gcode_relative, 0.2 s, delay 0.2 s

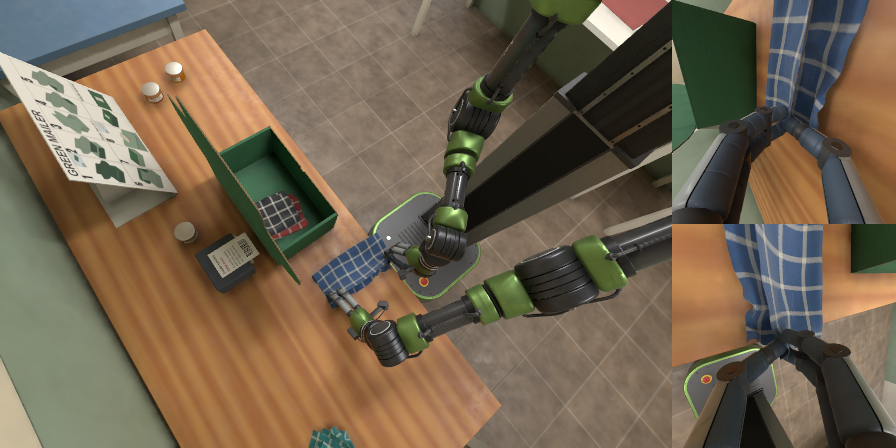R 417 -55 37, 16 -52 -84, -5 -86 51, 0, tips 0 -6 146, 12 6 147, -12 3 148. L 620 -57 41, -1 -83 -56, 0 56 -83, 0, tips 0 6 146, 12 -4 147, -12 -4 148. Base. Camera 765 -52 934, -28 -19 -94, -79 60 12

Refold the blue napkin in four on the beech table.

T1 G91 G1 X0.7 Y-0.5 Z-0.2 A-0.1 B0.0 C-0.1 S0.2
